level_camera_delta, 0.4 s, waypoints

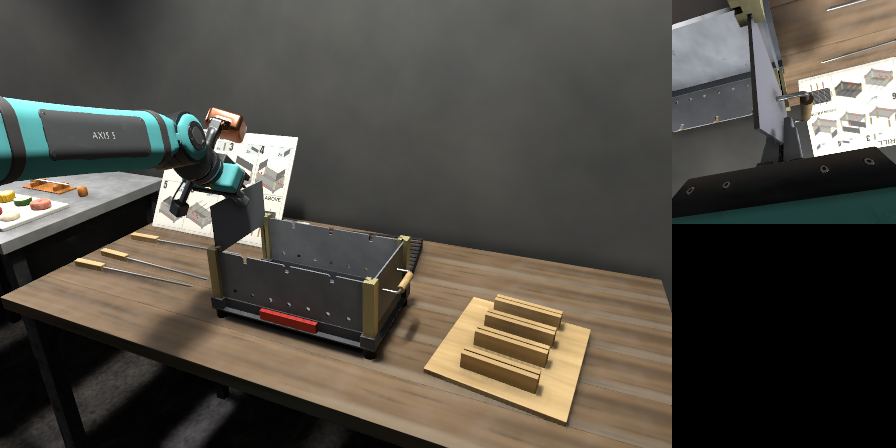R -200 332 903, 30 71 64, -91 0 42, 2. Base. Camera 546, -1 39 92, 100 2 0

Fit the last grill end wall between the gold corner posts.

R499551499500500500498 B500500500
